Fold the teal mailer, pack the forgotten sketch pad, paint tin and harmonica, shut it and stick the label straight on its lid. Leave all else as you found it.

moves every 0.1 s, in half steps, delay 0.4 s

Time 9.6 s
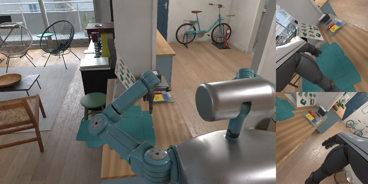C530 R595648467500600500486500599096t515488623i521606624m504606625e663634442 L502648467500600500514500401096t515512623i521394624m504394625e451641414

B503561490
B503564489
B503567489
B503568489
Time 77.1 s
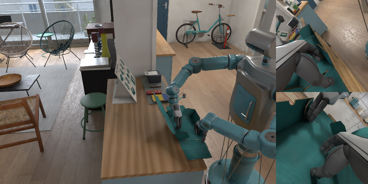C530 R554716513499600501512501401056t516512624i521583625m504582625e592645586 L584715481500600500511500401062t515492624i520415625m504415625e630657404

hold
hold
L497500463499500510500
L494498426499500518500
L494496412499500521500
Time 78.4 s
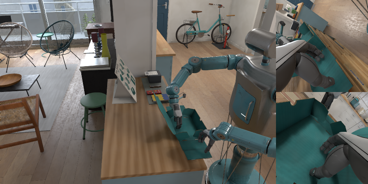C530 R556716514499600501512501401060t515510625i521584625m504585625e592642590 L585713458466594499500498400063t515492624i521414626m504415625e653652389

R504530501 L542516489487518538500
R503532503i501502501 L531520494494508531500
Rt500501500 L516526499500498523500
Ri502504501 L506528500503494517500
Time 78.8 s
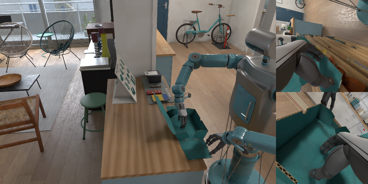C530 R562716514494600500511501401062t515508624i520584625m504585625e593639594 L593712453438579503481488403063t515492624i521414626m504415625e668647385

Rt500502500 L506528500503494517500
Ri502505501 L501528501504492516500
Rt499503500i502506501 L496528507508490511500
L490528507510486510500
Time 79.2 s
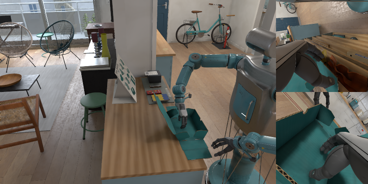C530 R562716514494600499511500401062t515507624i520582625m504585625e593640594 L598716452423564502481480404063t515492624i521414626m504415625e674647384

Ri502507501 L489528506511486511500
Rt499503500 L483530503511482511500
Ri501507501 L460534503518474507500
Rt499503500i501508501 L446534503524470504500
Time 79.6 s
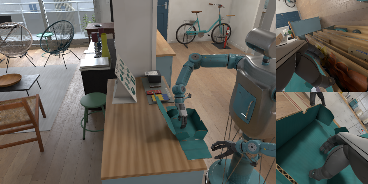C530 R562716514494600499511500401062t516507624i521583625m504585625e593640594 L598722453417555500489483402063t515492624i521414626m504415625e677654385

L463520503517480503500
Rt499503500i502509500 L487508501
hold
Ri502509500
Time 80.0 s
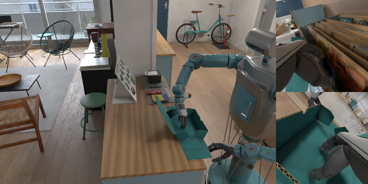C530 R562716514494600498511499401062t516508624i521583626m504585625e593640594 L592728454414550492506495400063t515492624i521414626m504415625e683672392

Ri502510500 L494496500500502500500
Rt498503500 L490476504504508499500
L487458507508514497500
Ri502510499 L484452507514522494500
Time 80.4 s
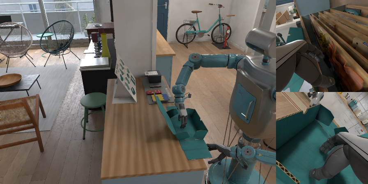C530 R562716514494600498511499401061t516508624i521583626m504585625e593640594 L590729454414550490512500401063t515492624i521414626m504415625e684675394

Ri502511499 L483450508520526492500
L480450511521528490500e449438480
Ri502511500 L479452518523528489500e452458492
L479460527520524486500m498499500
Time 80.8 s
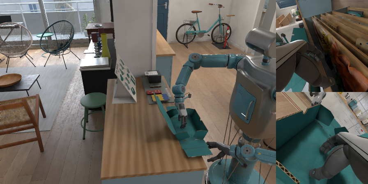C530 R562716514494600498511499401061t516508624i521584626m504585625e593641594 L588724456414551498504504400062t515492624i521414626m505415625e677666389

L475462531516518484500
Ri502511500 L469462528510510487500
L462462524504504490500
Ri502512500 L459462521503500492500
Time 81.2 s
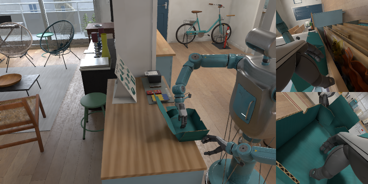C530 R562716514494600499511500401061t516509624i521584625m504585625e593640594 L585713460420555523485519403062t515492624i521414626m505415625e667656387

Rt497502501 L458460520501500493500m500497501
L459460518501500493500
L459462518
L469474514500500497500
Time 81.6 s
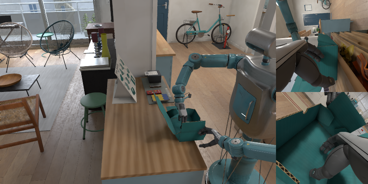C530 R562716514494600499511500401061t516509624i521584625m504585625e593640594 L579705467427560532480526406062t515492624i521414626m503416625e657652388

L484490507
Rt498502499 Lm501501499
L497502500501498499500i500496499
hold
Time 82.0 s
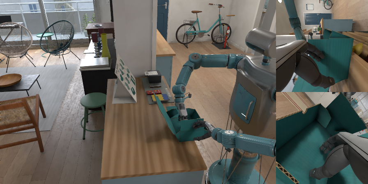C530 R562716514494600499511500401062t515509625i521586626m504585625e593640594 L571696471429563533481528406062t515492624i521417626m503414626e650648390

Li500495500
Rt498500500i502511499m500501500 L496504499500500500500
Rt498497500i502514499m500503500 L490510476500500497500i499495500
Rt498496500 L482518448501500496500
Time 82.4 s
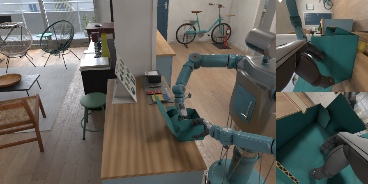C530 R562716514494600499511499401062t515509624i521586626m504585625e593640594 L570695471430563533482528406061t515492624i521417625m504415625e649647390

R504532501 L475524426500500494500i500497500
Rt499495500i501515498 L475526424500500494500i501501500
R504526501t499495500 L475524424501500493500i501503500
R504516504t500495500i500505499 L476524425501500493500
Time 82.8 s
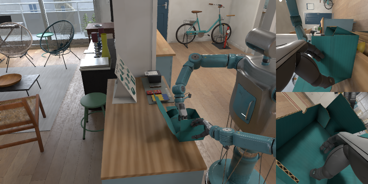C530 R562716514494600499511499401063t515509624i521586626m504587625e593640594 L569696468431564533482529406063t515492624i521413625m504415625e651648390

R503502506t501496500i499492501 L482516448
R503488506i499489501m501502501
R501474501t502501500i499490501m501501501e501480504
R500464500t501502500i500496500e501472504 L500500500
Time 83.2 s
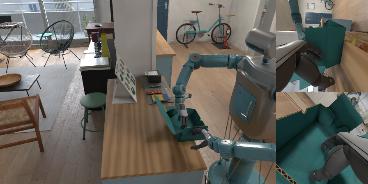C530 R562717514494600500511501401073t513506624i522600624m504587624e593640593 L564701451434567534483530406063t515492624i521414625m504415625e651650389

R500440511497500500500t501502500m500499500e506460520
R503406525496502501500m500499500e514444542
R501404533489508494500e518456552
R497428531482518484500e520490557
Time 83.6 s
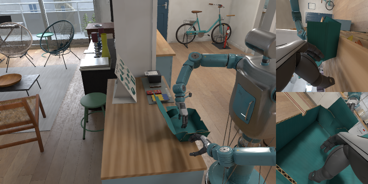C530 R563713515494600501511502401071t514503624i521589625m504589625e593636594 L563703447434567534483531406062t515492624i521415625m504415625e651651390

R490456527476524473500e517518551
R489474525473528467500
R489482525470532465500
R489484525469534463500e523550545
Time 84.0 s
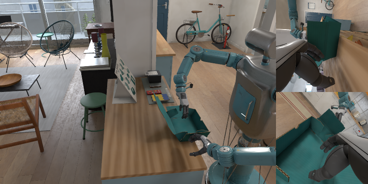C530 R563695520497600495507495400069t515504624i521589625m504589625e597628605 L563703447434567534483530406062t515492624i521415625m504415625e651651390

R490486527469534463500e525564545
R490488527469534463500e528564542
R490492524470532462500e531566537
R492494520469532463500e534568531
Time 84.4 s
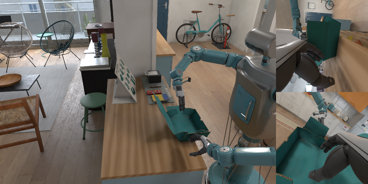C530 R562688524517595473481476405069t515504624i521589625m504589625e601636615 L563703447434568534483530406062t515492624i521415625m504415625e651650390

R494502517469534463500e538570527
R494506514467534462500e540570523
R496510510467534462500e542570517
R496516507469534463500e545570511
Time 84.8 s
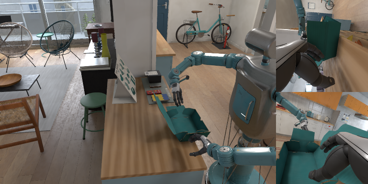C530 R560685529531578446451465420069t515504624i521589625m504589625e608650623 L563703447434568534483530406062t515492624i521415625m504415625e651651390

R497516506469534463500e547570507
R499518504469534463500e548568503
R499516501470532465500e548560500
R500516503473530467500e545550497
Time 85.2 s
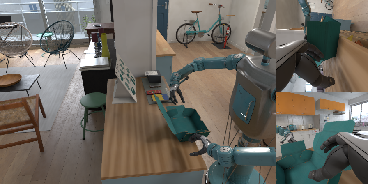C530 R559685530533553422423467445069t515504624i521589625m504589625e617665627 L563703447434568534483530406062t515492624i521415625m504415625e651650390

R501526501475526472500e542550492
R500536500479522476500e540552483
R500530500486514483500e528538486
Re513516493
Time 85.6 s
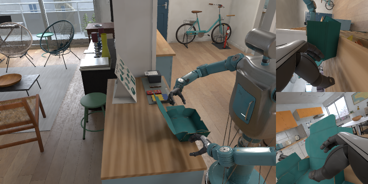C530 R558688531522526406406481473069t515504624i521589625m504589625e627678628 L563703447434568534483530406062t515492624i521415625m504415625e651651390

R500502500499502499500
hold
hold
hold
